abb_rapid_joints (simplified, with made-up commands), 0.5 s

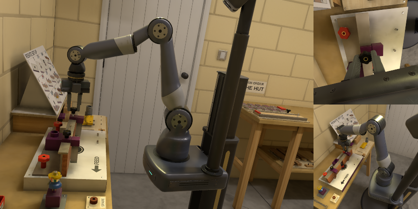R joints 16 26 83 0 71 -110, 483 -120 173, 1 0 -100, -100 -8 -1, 27. Torso joints 485. Base. Camera 540 1042 542, -33 -91 -26, -94 30 15
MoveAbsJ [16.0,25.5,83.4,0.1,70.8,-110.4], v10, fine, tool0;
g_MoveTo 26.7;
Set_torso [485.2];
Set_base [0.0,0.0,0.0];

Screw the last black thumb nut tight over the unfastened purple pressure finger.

MoveAbsJ [15.9,26.2,84.1,0.1,69.4,-110.4], v20, fine, tool0;
g_MoveTo 17.9;
